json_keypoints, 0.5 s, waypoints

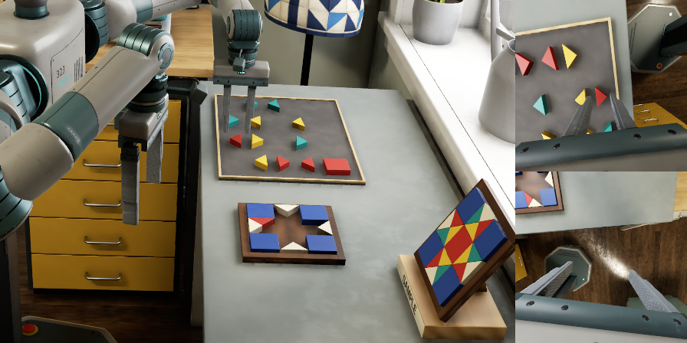R 380 -351 228, 0 0 -100, 0 -100 0, 128. L 432 309 54, 0 0 -100, -97 -23 0, 41. Camera 707 -1547 967, -10 87 -48, 98 16 8
{"right": {"points": [380.7, -351.0, 347.6, 380.4, -277.0, 227.6, 380.2, -425.0, 227.6]}, "left": {"points": [432.1, 308.9, 173.9, 402.7, 302.0, 53.9, 461.6, 315.7, 53.9]}}

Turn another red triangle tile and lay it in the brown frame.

{"left": {"points": [430.8, 312.2, 149.5, 400.8, 306.6, 29.5, 460.4, 317.5, 29.4]}}
